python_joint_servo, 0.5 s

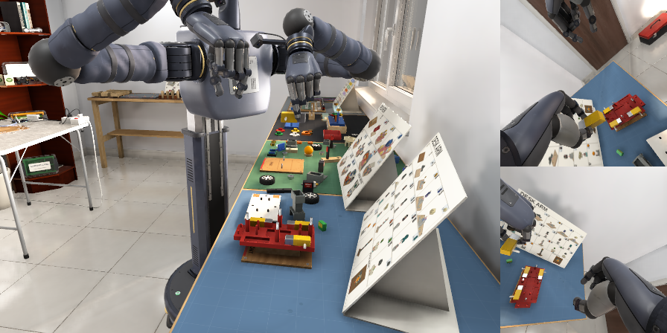R joints 89 77 -58 116 89 -84 25, 470 -330 1142, 0 0 -100, 97 26 0, 16, tips 15 25 124, 15 69 126, 6 44 74, -10 40 66, -22 39 59. L joints 87 6 -71 103 60 -87 42, 462 -125 1073, 8 8 -99, -67 74 0, 5, tips 16 -33 124, 16 -61 125, 7 -45 62, -10 -43 55, -22 -42 50. Torso joints 678. Base. Camera 980 -722 1216, -71 62 -33, 66 75 0
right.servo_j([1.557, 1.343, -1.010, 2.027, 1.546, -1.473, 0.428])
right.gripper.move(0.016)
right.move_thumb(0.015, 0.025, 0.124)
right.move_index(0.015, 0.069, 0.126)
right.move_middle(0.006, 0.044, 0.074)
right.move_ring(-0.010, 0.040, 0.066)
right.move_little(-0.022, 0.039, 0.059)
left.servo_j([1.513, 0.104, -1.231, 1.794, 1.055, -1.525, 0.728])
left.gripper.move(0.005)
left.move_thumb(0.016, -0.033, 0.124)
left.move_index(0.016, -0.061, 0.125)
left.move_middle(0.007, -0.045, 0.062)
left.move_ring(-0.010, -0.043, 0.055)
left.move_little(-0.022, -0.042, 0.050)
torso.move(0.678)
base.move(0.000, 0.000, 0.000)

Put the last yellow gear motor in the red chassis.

right.servo_j([1.569, 1.346, -1.031, 2.029, 1.546, -1.463, 0.430])
right.move_index(0.015, 0.068, 0.126)
right.move_little(-0.021, 0.040, 0.059)
left.servo_j([1.639, -0.151, -1.473, 1.454, 1.089, -1.275, 0.807])
left.gripper.move(0.000)
left.move_thumb(0.019, -0.065, 0.110)
left.move_index(0.021, -0.030, 0.110)
left.move_middle(0.007, -0.045, 0.063)
left.move_ring(-0.011, -0.042, 0.056)
torso.move(0.680)
